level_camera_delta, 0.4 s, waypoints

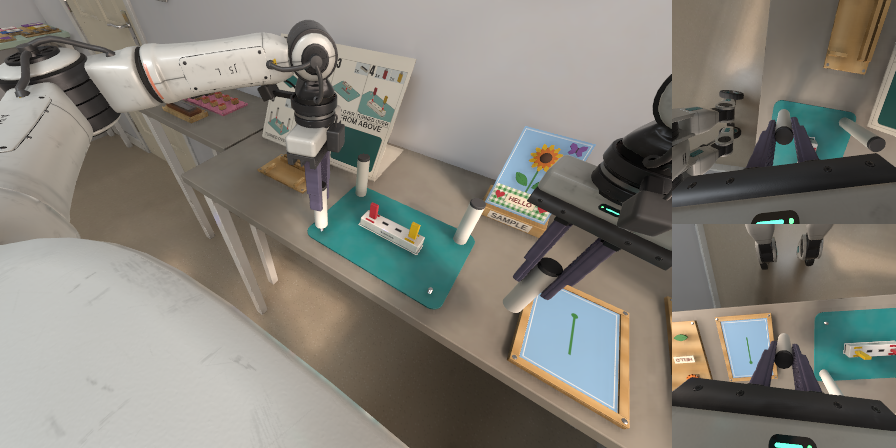R 283 336 207, 0 100 0, -66 0 75, 27. L -33 368 416, 0 100 0, 32 0 95, 27. Base. Camera 465, 0 73 68, 100 0 0

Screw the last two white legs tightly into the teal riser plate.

R442502528501438500495 L500500500500500500495
